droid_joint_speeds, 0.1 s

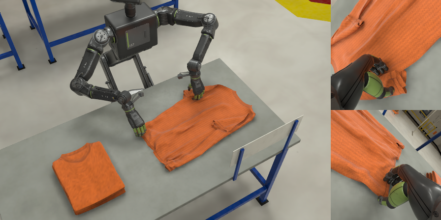R joints 52 49 -55 98 46 -66 35, 561 -249 18, 1 0 -100, 99 13 1, 43, tips 15 18 125, 21 76 125, 4 76 126, -12 76 122, -27 78 110. L joints 104 34 -121 95 -91 60 -119, 489 154 32, -42 0 -91, -91 1 42, 47, tips 15 -16 125, 21 -78 126, 4 -78 126, -13 -79 122, -28 -80 109. Torso joints 352. Base. Camera 1750 -748 1721, -56 32 -77, 50 86 -1

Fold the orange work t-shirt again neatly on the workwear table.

[0.02, 0.01, -0.02, 0.00, 0.01, 0.01, 0.01, 0.57, -0.001, 0.020, 0.000, 0.000, 0.000, 0.000, 0.000, -0.011, 0.000, -0.001, -0.033, 0.000, -0.001, -0.042, 0.000, 0.00, 0.00, 0.00, 0.00, 0.00, 0.00, 0.00, 0.53, -0.001, -0.014, 0.000, 0.000, 0.000, 0.000, 0.000, 0.014, 0.000, 0.000, 0.057, 0.000, -0.002, 0.056, 0.000, -0.001, 0.000, 0.000, 0.00]
